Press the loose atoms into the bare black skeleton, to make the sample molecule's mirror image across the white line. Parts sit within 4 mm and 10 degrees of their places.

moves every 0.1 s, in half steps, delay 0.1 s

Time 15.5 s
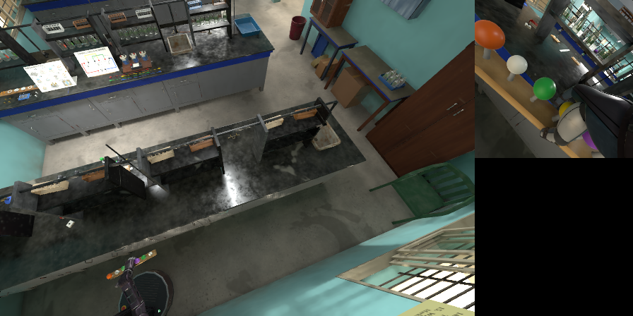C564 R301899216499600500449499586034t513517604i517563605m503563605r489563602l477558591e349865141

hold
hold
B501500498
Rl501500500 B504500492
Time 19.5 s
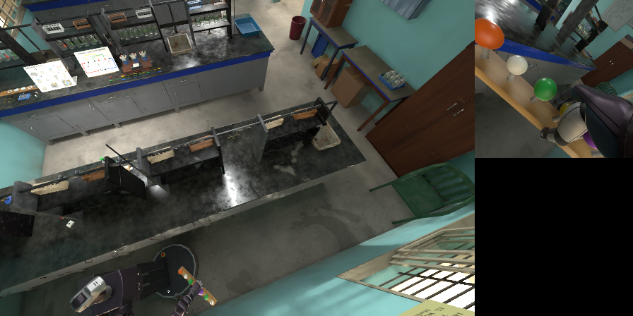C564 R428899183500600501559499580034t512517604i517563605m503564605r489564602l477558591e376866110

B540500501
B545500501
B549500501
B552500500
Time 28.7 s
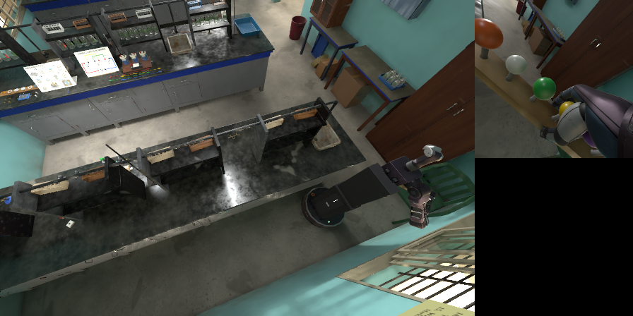C564 R901899364500600501557499582034t513517604i518563606m504564605r490564602l477558591e851866289

hold
hold
hold
B504500500
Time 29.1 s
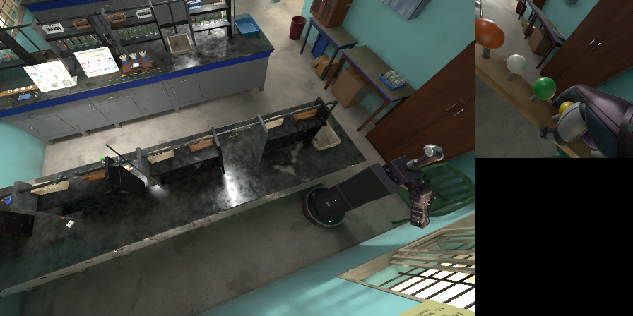C564 R902899365500600501557499582034t513517604i517563606m504564605r490563602l477558591e853866290

B513499499
B526498499
B538496498
B548495498
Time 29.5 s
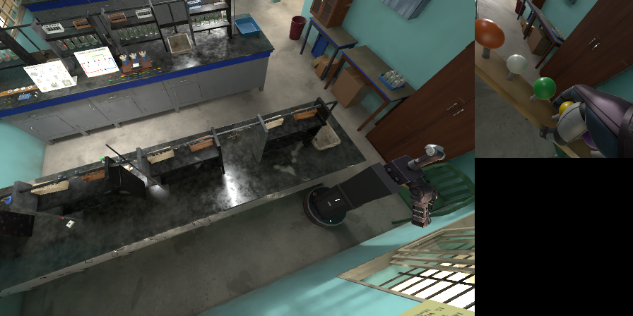C564 R907898366501600501557499582034t514517604i517563606m504564605r490563602l477558591e857866291

B556495498
B562495497
B567494497
B567494497
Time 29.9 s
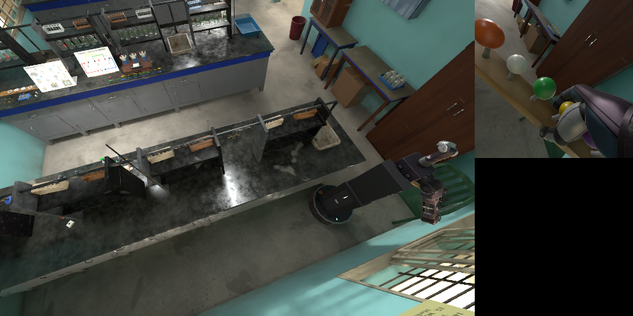C564 R931899372500600501558499582034t514517604i517563606m504564605r490563602l477558591e878866297

B567494497
B563494497
B555495498
B548496498
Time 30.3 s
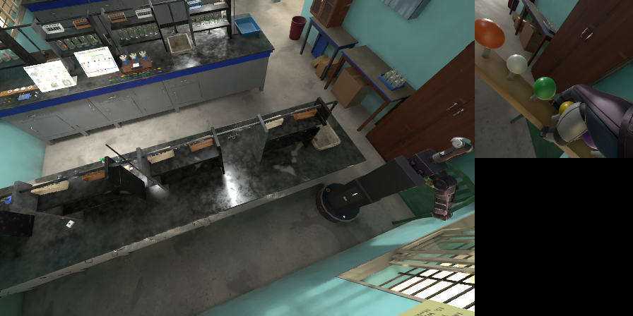C564 R957899378500600501559499581034t514517604i517563606m504564605r490563602l477558591e903866304

B537497498
B526498499
B513499500
B504499502
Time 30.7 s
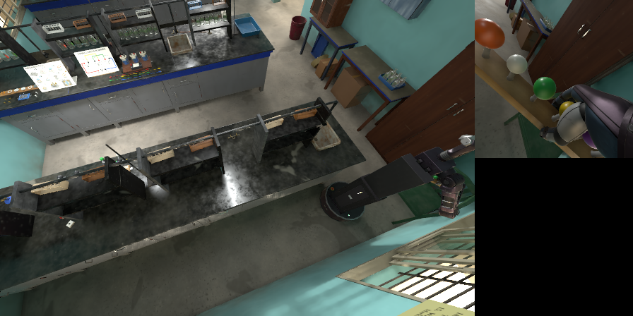C564 R971899382500600501559499581034t514517604i517563606m504564605r490563602l477558591e919866308

B503500507
B507500514
B513500522
B517500529
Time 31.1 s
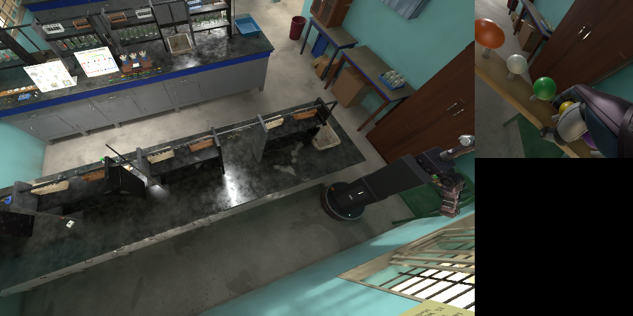C564 R971899385501600501557499582034t514517604i517563606m504564605r490563602l477558591e923866310

B521501536
B524501542
B527501549
B530502555
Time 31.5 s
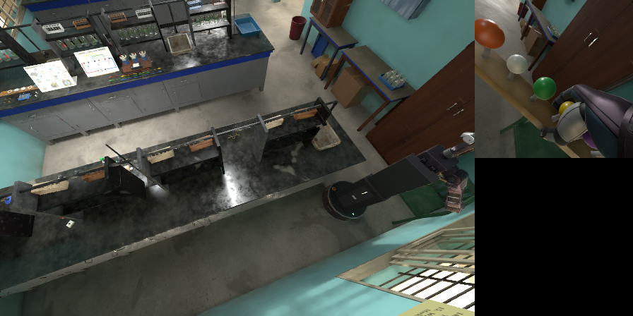C564 R980899400500600501548499588034t514517604i517563606m504564605r490563602l477558591e937866319

B534502561
B537502565
B540502570
B542503575
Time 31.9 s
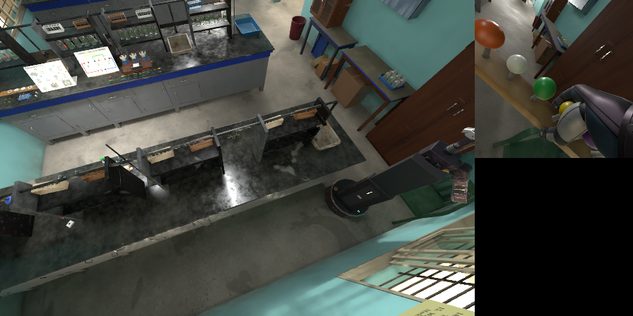C564 R988899426500600501532499595034t514517604i517563606m504564605r490563602l477558591e960866338

B544503580
B545504582
B548504585
Rt501536485 B548504586
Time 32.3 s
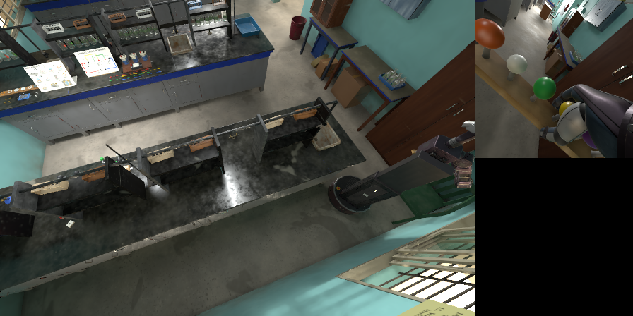C564 R993899462500600501509499600034t514517604i517563606m504564605r490563602l477558591e984866369

B549504588
B550504590
B551504591
B550504590
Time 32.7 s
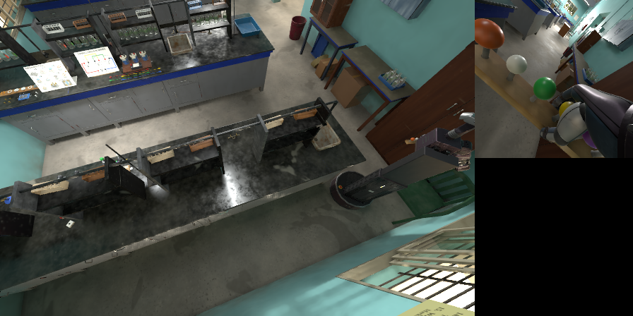C564 R988899501500600501484499599034t513517604i517563606m504564605r490563602l477558591e999866409

B550504589
B549504588
B548504586
B547504584
